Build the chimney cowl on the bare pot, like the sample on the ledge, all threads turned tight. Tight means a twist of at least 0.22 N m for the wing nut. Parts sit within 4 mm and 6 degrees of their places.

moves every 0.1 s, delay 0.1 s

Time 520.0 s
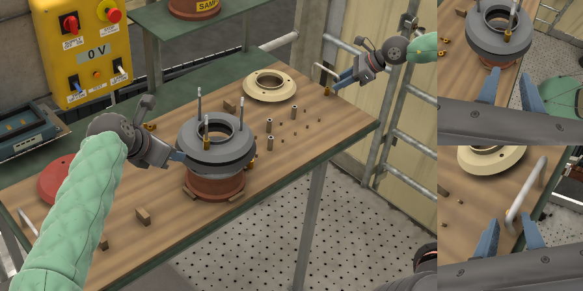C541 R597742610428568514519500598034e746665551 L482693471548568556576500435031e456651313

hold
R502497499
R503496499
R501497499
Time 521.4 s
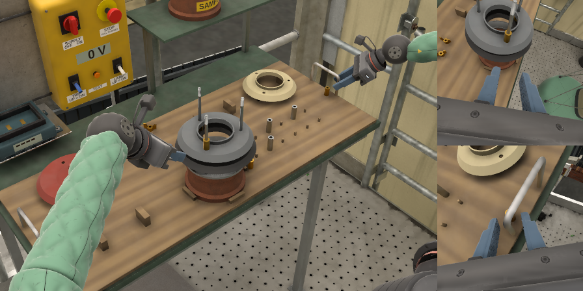C541 R597741610428568514519500598034e746665550 L482693471548568556576500435031e456651313

R498501499
hold
hold
hold
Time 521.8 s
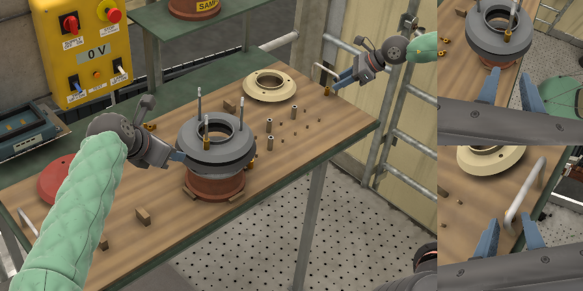C541 R597742610428568514519500598034e745665551 L482693471548568556576500435031e456651313

hold
R502497498
R503496498
R501497498
R498500499
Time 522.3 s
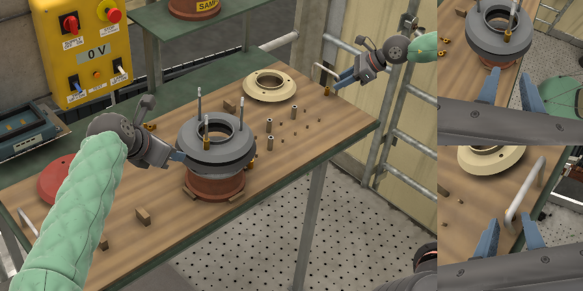C541 R598742610428568514519500598034e746665550 L482693471548568556576500435031e456651313

hold
hold
hold
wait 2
R502497499
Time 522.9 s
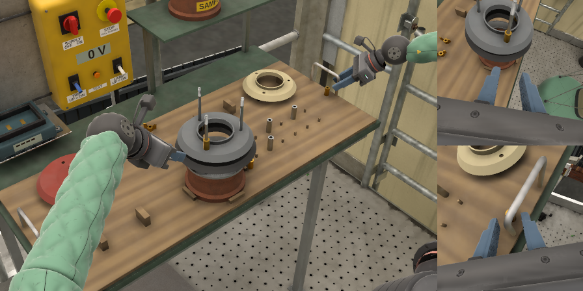C541 R597742610428568514519500598034e746665551 L482693471548568556576500435031e456651313

R503496498
R501498499
R498500499
hold
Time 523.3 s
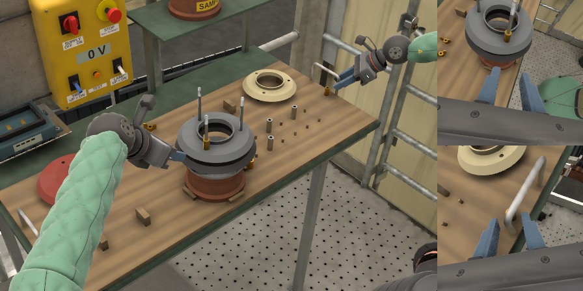C541 R597742610428568514519500598034e746665550 L482693470548568556576500435031e456651313

R499499499
hold
hold
R502497499
R504496498
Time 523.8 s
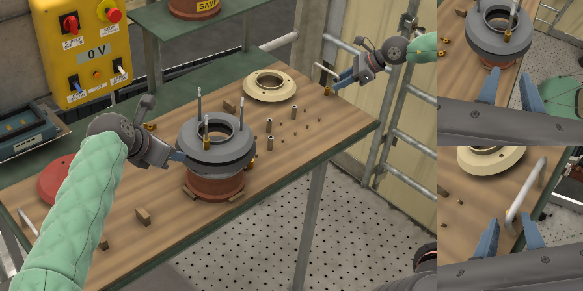C541 R597742610428568514519500598034e746665551 L482693471548568556576500435031e456651313

R502497499
R498500499
hold
hold
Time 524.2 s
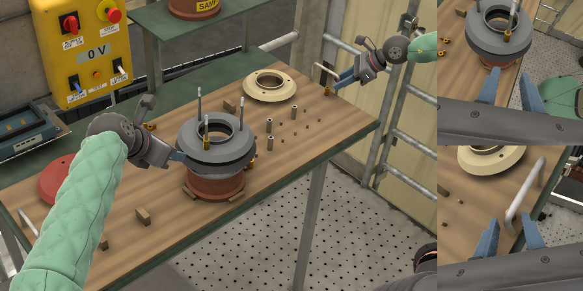C541 R597742610428568514519500598034e746665551 L482693470548568556576500435031e456651313

hold
hold
hold
R502497500
R503496500
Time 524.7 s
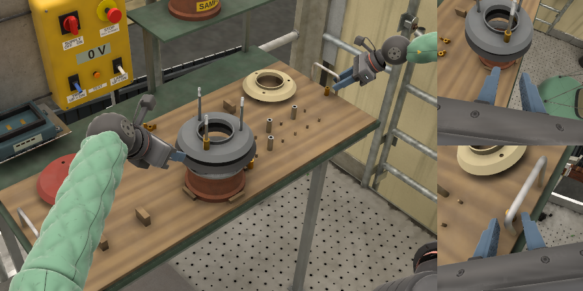C541 R597742610428568514519500598034e746665551 L482693470548568556576500435031e456651313

R501497500
R498500500
hold
hold
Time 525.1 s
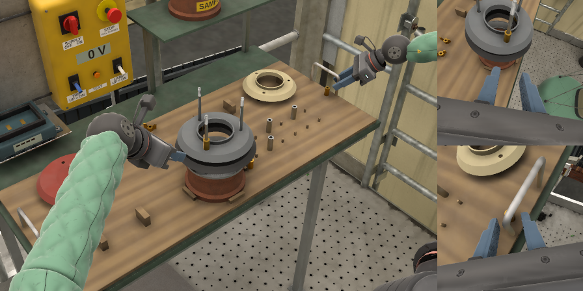C541 R597742610428568514519500598034e746665551 L482693470548568556576500435031e456651313

hold
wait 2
R502497498
R503496497
R501497497
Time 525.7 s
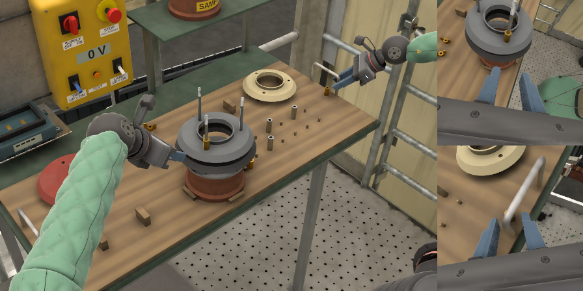C541 R597742610428568514519500598034e746666551 L482693471548568556576500435031e456651313

R498500498
hold
hold
R500498499
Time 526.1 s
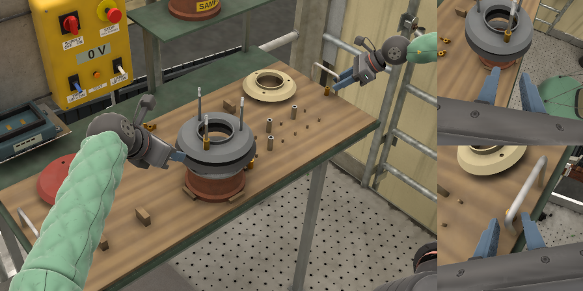C541 R597742610428568514519500598034e746666551 L482693470548568556576500435031e456651313

hold
R501497499 L499499499500501500500
R508490498 L492503503498507502500
R516483496500501500500 L484508507496512504500
R518483496500503500500 L480511509495515505500
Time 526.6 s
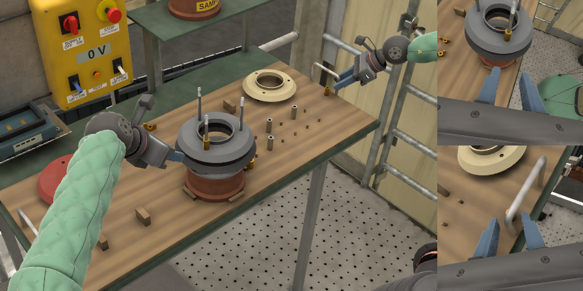C541 R598741610428568514519500598034e747666550 L481694471550569553573500432031e455651315

R514485497500507500500 L477512509495517506500e491489542
R509488498500512499500e506500496 L476511510495517507500
R506489497499516498500 L475511510495518508513
R504491497499518498500 L475511509496517508500
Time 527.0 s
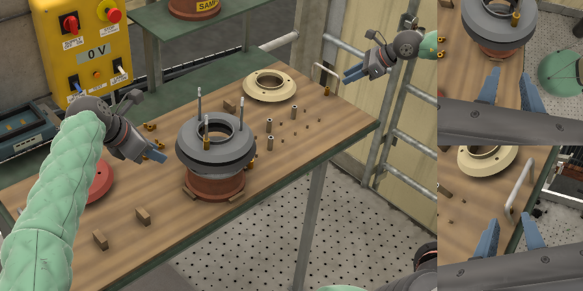C541 R604735609430569521529500596034e754666545 L471699475554577535555500416031e452647330

R500490497500518499500 L476510509497517508500
R498491496500518499500 L475511509497517508500
R497491496499518499500 L475510510498517508500e498493541
R496493497499519499500 L475511510498517508500
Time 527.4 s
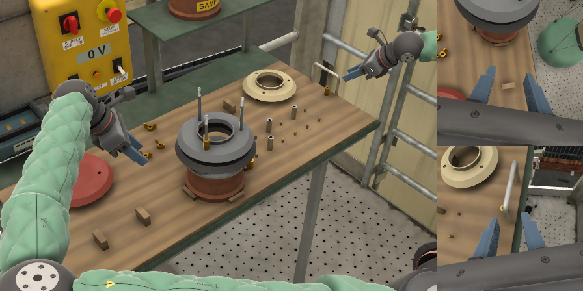C541 R605732608440570538553500585034e754666545 L460704480552584517531500405044e450645345

R495493497499519499500 L474511510499517509500
R495494497499519499500 L474512509499517509500
R494494496499519499500 L474510509500517509500
R494494496499519499500 L474511510500517509500
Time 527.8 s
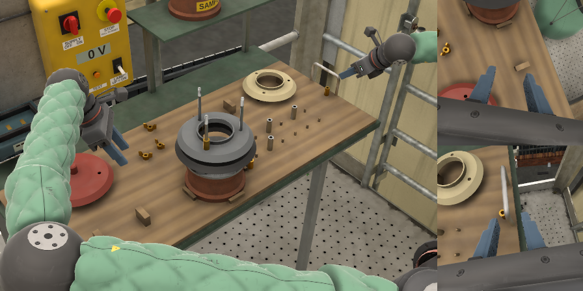C541 R603730607453572552574500567034e749664549 L449709485544590503506500400044e450644359

R494495497499518499500e470489516 L474511511501517509500e502501535
R494495497499518499500e468488517 L474511511501517509500e503501533
R494496497499519499500e466490517 L474511511502518509500e502505532
R493498497499519499500e465492517 L474512511503517508500e502506529
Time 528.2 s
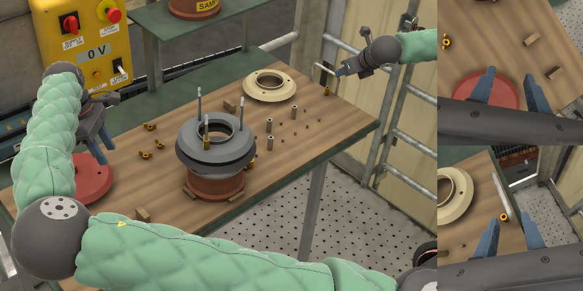C541 R600728607470573561590500544034e739660554 L438714490531595494480500402044e450643371

R493498498499518500500e463493516 L474512511503517508500
R493497498499518500500e463493515 L475511511503517508500
R493498498499519500500e461494515 L475512511504517508500
R493499499499519499500e462493514 L475513511505517508500
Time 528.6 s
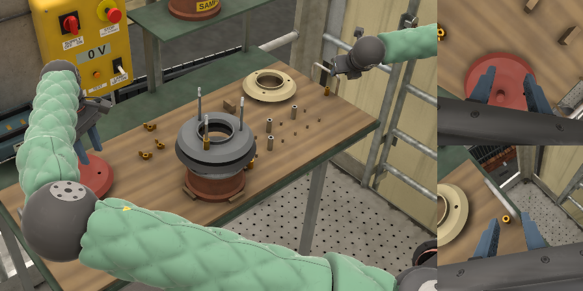C541 R597728606488575566598501518034e727657559 L426720495518598491456500410044e451645379

R493500498499518499500 L475514512505517507500
R493499499499518500500 L477515511505517507500
R493500499498519500500 L479516511506517507500
R493500500498518500500 L485516508505514505500
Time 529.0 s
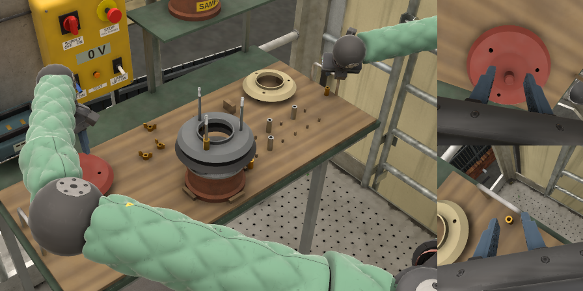C541 R594728606506576565600500490034e714655564 L416727501506600495434500425044e451649384

R493501500499518500500 L491516504504510504500
R494502500499518500500e464500508 L497510501e501508510
R494502500499518501500e463501507 L500502499501501501500
R494502501499518501500
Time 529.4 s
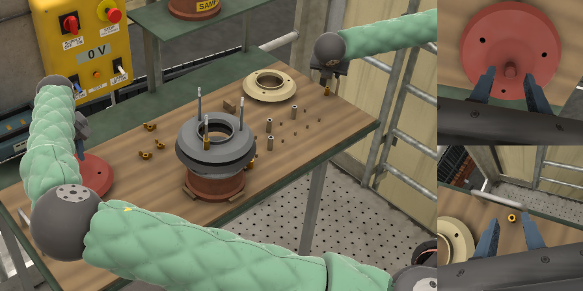C541 R591730606523577559593500464034e701655567 L411734503500600500424500436044e451652385

R494504501499519501500
R494504502499518501500 L500498500
R495505502499518500500
R496506502499518500500
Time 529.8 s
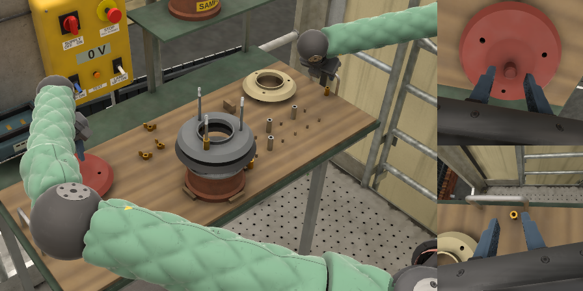C541 R589731607536578551582500442034e691656569 L411733503500600500424500436044e451652385

R497506502499519501500
R498507502499519502500e473510503
R499508502499518501500e476509502
R501508501500518501500
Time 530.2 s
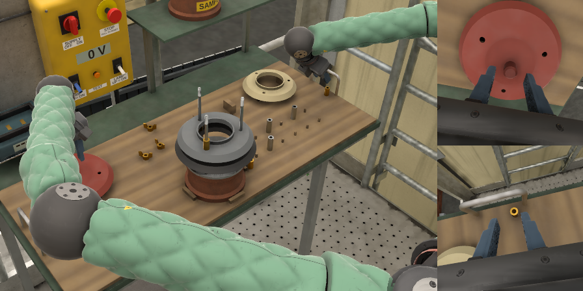C541 R587735608548580536560500420034e682659570 L411733503500600500424500435044e451651385

R503509501500517501500
R505508501500515501500
R506507501500511501500e489503500
R505504500500506501500e489498500
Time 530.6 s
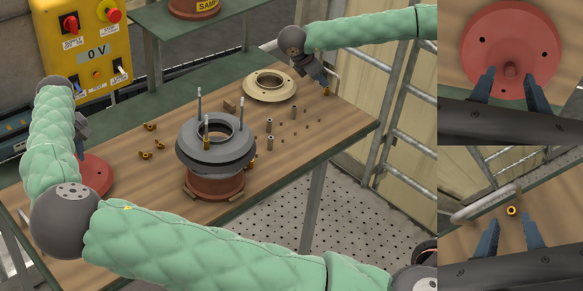C541 R587739609554580524541500409034e678663570 L411734503500600500424500435044e451652385

Re491500500
hold
R501500499
hold
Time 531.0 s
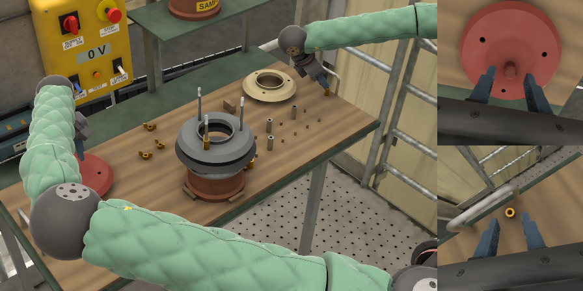C541 R588741609555581520534500406034e678661570 L411733503500600500424500435044e451652384

hold
hold
R502499500 L502498500
hold
hold
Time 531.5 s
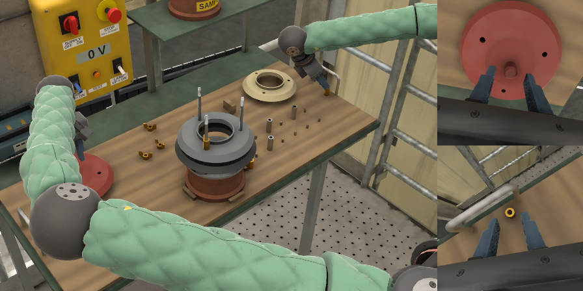C541 R588741610555581520534500406034e678661570 L411733503500600500424500435044e451652385

R500498499
hold
R504503500
R510512502
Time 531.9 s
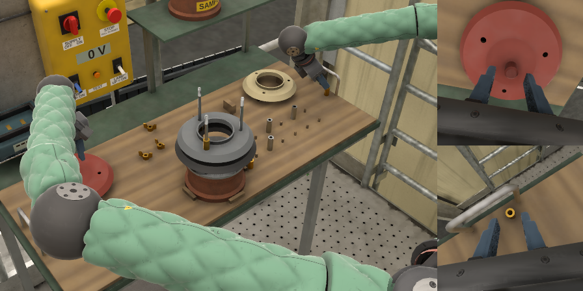C541 R588741610555581520534500406034e678661570 L411733504500600500424500435044e451652385

R514517504499499499500
R512516504
R508510502500500500500
hold
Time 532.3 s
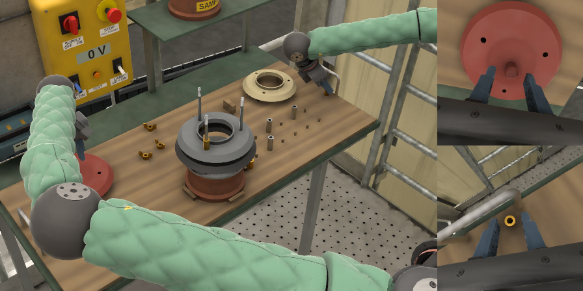C541 R593747611556581520534499406034e680664570 L411733504500600500424500435044e451652385

hold
R500498499500500500466
hold
hold
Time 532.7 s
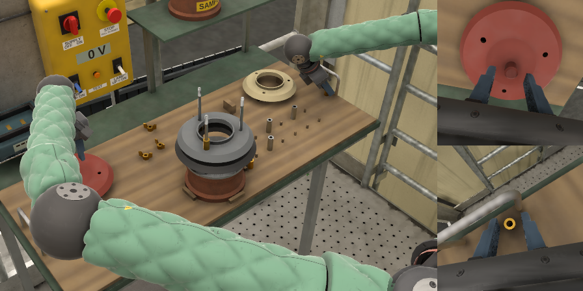C541 R594748611556581520534499406034e681665570 L411733504500600500424500435044e451652385

hold
hold
hold
R495489497
R487479493500498501500
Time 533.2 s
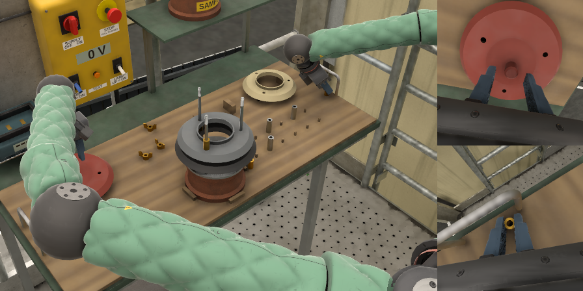C541 R593749611556581520534499406014e681665571 L411733504500600500424500435044e451652385

R479471485500492501500
R475468477500487500500
R472467471500484500500
R471467467500483500500e481483498
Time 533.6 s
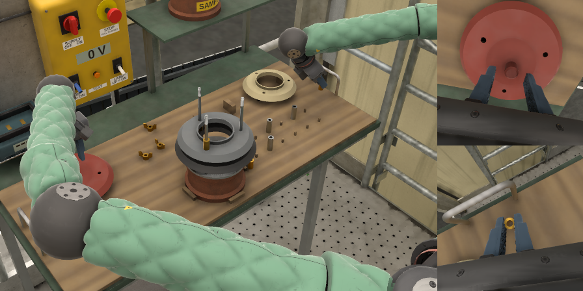C541 R586738606553581525544500410014e678660570 L411733504500600500424500435044e451652385

R472469465500483500500e478473496
R472470463499483500500e477469495
R473471463499483500500e477474495
R473471463499483501500e480483496
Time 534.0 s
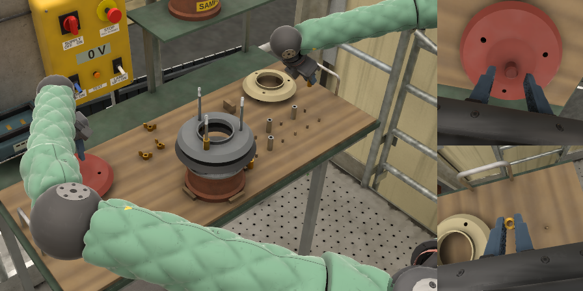C541 R573725591544581538565500424014e672648569 L411733504500600500424500435044e451652385

R473472462500482501500e480487496
R473472462500483500500e478486495
R473472461500483500500e475485494
R473471460499482500500
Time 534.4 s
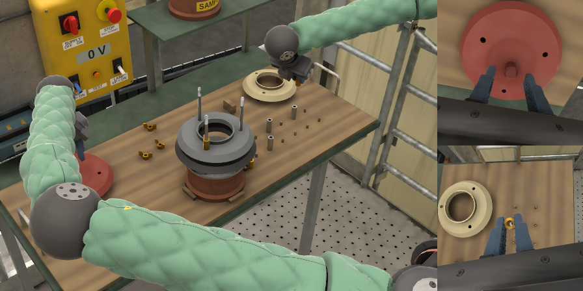C541 R561714575533581548583500444014e666640566 L411734504500600500424500435044e451652385

R474473460499482500500
R474473461500483500500
R474473461500483500500
R473473460500482500500e474486491
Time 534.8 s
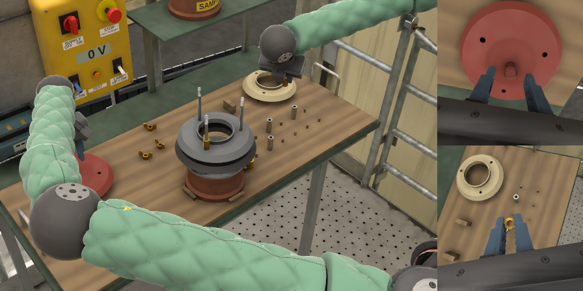C541 R549702558520582554594499467014e658632563 L411734503500600500424500435044e451652385

R473474459500482500500e474485490
R473475459500482501500e474487490
R474476459500483501500
R473475458500482500500
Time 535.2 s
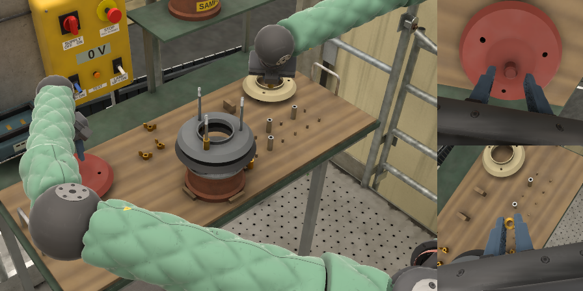C541 R537692541505581558600499493014e649625559 L411734503500600500424500435044e451652385

R473476458500482500500
R473477459500483500500e473491488
R476481463500485501500e476493489
R480486469501487501500e479496491
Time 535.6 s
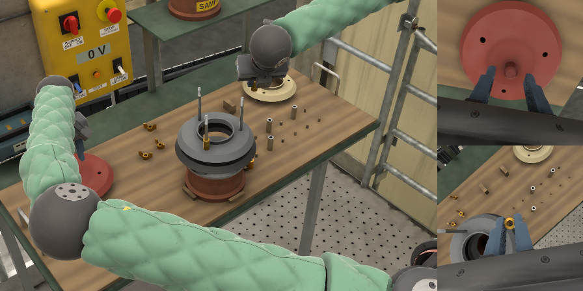C541 R525682523490581557598499519014e639619554 L411734503500600500424500435044e451652385

R489494481500492501500
R496501492500496500500
hold
R501501500
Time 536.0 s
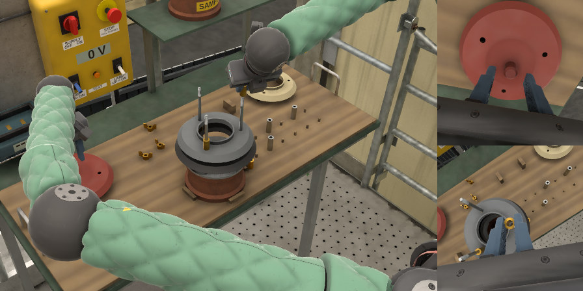C541 R519679514482581556595499532014e634617551 L411733503500600500424500435044e451652385

hold
hold
hold
hold
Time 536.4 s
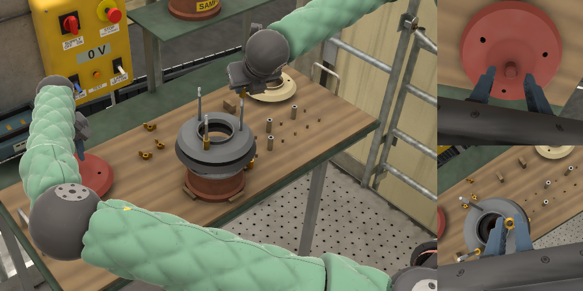C541 R518680514482581556595499532014e633617551 L411734503500600500424500435044e451652385

R502498500
R503498500
hold
hold
hold
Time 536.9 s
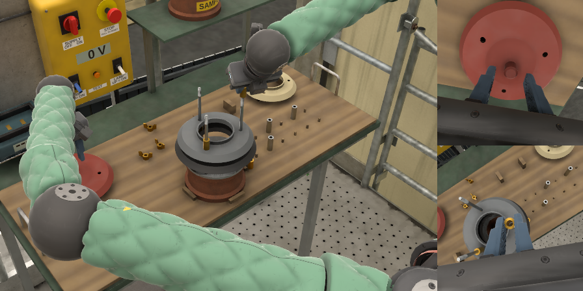C541 R519680514482581556595499532014e634617551 L411734503500600500424500435044e451652385

R501499500
R501501500
R501502500
R501503499
R501504499
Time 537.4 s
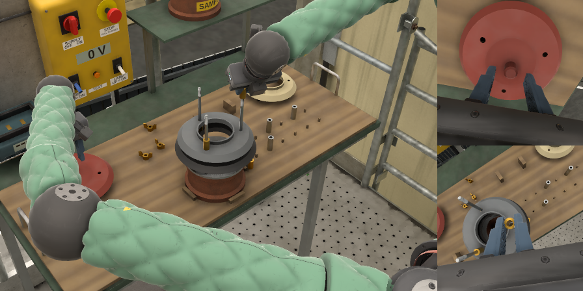C541 R519681514482581556595499532014e633617551 L411734503500600500424500435044e451652385

R502504500
R502502500
hold
hold
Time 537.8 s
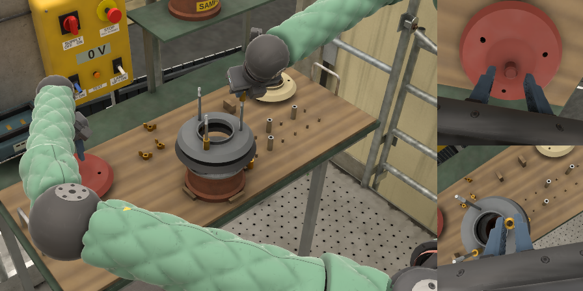C541 R519683514482581556595499532014e633619552 L411734503500600500424500435044e451652385

R501508499
R501518499
R502528500
R502533500e490520505
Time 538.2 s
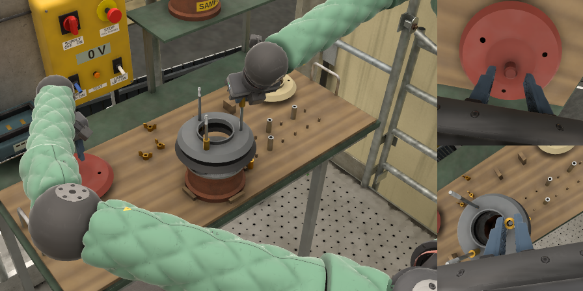C541 R518687514481580557595499532014e632621552 L411733503500600500424500435044e451652385

R502547500e488526506
R500538501e489524505
R501524500
R501514500500500501517
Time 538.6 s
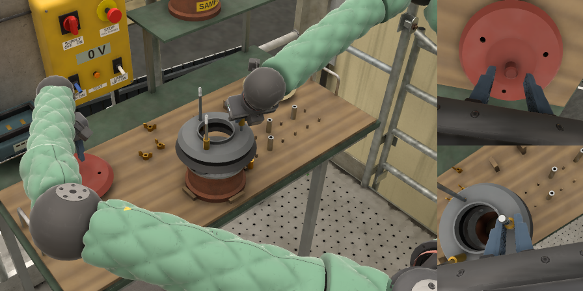C541 R519703514482581556595499532014e629628554 L411734504500600500424500435044e451652385

R501507500
hold
hold
hold
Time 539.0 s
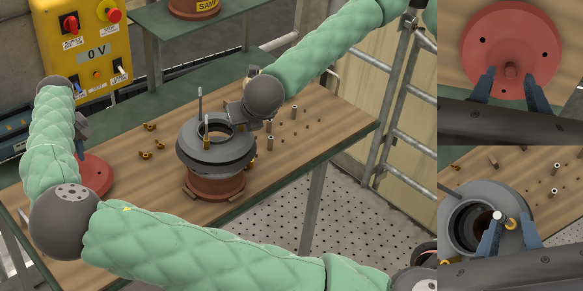C541 R518706514481581556595499532031e628630555 L411734503500600500424500435044e451652385

hold
R505495489
R509493478500499500500
R510492476501494500500
R511493481501488501500e506497501
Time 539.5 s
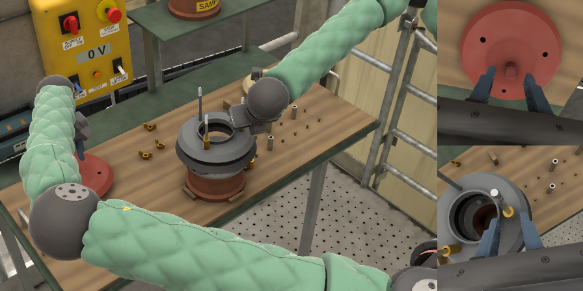C541 R521705508481581556594499534031e627629554 L411734503500600500424500435044e451652385

R514496490501484501500
R517499497501482501500
R517502504501481501500
R515504508501481501503
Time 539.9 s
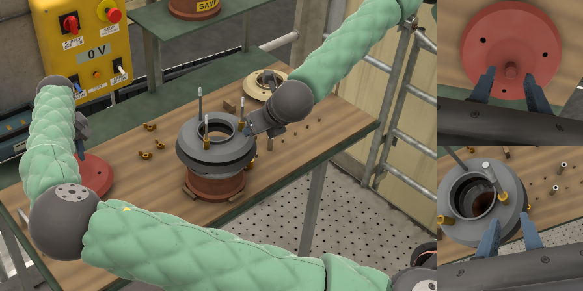C541 R526704504466579551583500556031e634628556 L411733504500600500424500435044e451652385

R514506510501481501500e537513514
R512507511501481501500
R511508512501481502500
R511509512501481502500
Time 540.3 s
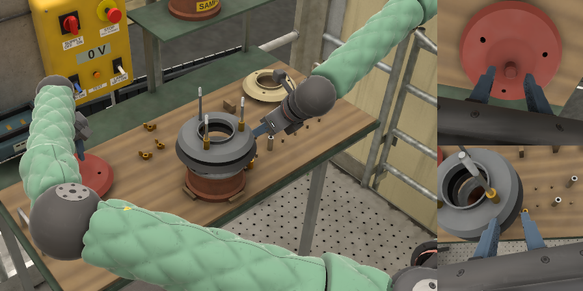C541 R531707509452578541564499577034e651632562 L411733503500600500424500435044e451652385

R510510513501481502500e537518509
R508511513501481502500e537517508
R507512512501482502500e534519507
R506513512500482502500e531519505
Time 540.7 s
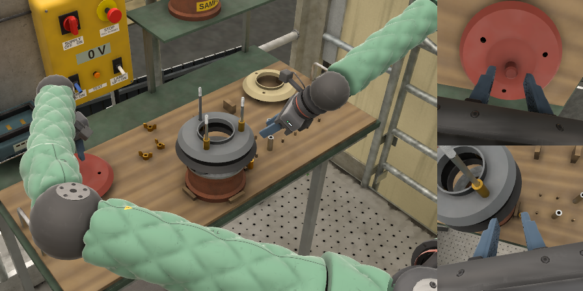C541 R535712515440576527540499592034e668639566 L411734503500600500424500435044e451652385

R505513513500481502500e530516504
R505513512500481502500e525514502
R504514512500481502500e520513501
R503515512500481502500e517510501
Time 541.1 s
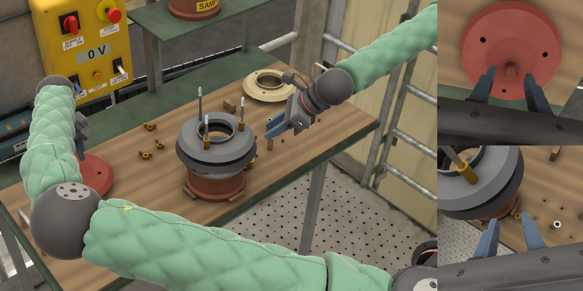C541 R536718520433574509513500599034e682644568 L411734503500600500424500435044e451652385

R502516511500481502500e510504500
R501517509500481502500e504499500
R500517509500481502500e498498500
R499517508500482502500e494501501
